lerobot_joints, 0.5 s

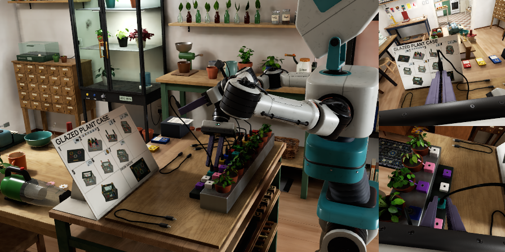R joints 86 18 -97 85 108 -49 -36, 469 107 78, -4 61 -79, 100 8 0, 22. L joints 118 48 -101 130 -130 82 86, 546 183 304, 87 6 -50, 3 -100 -6, 4. Torso joints 403. Base. Camera -57 1386 721, 41 -85 -33, -90 -43 -3
{"right_j1.pos": 86.3, "right_j2.pos": 17.9, "right_j3.pos": -96.7, "right_j4.pos": 85.4, "right_j5.pos": 107.9, "right_j6.pos": -49.3, "right_j7.pos": -35.6, "right_grip.pos": 17, "left_j1.pos": 117.5, "left_j2.pos": 48.2, "left_j3.pos": -101.0, "left_j4.pos": 129.9, "left_j5.pos": -130.3, "left_j6.pos": 82.0, "left_j7.pos": 86.0, "left_grip.pos": 3, "t1.pos": 403.2, "forward.pos": 0.0, "left.pos": 0.0, "turn_left.pos": 0.0}

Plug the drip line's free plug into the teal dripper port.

{"right_j1.pos": 87.7, "right_j2.pos": 20.1, "right_j3.pos": -95.5, "right_j4.pos": 87.3, "right_j5.pos": 108.7, "right_j6.pos": -51.1, "right_j7.pos": -35.4, "right_grip.pos": 16, "left_j1.pos": 117.5, "left_j2.pos": 48.2, "left_j3.pos": -101.1, "left_j4.pos": 130.0, "left_j5.pos": -130.4, "left_j6.pos": 82.0, "left_j7.pos": 86.0, "left_grip.pos": 0, "t1.pos": 403.4, "forward.pos": -0.1, "left.pos": 0.0, "turn_left.pos": 0.0}
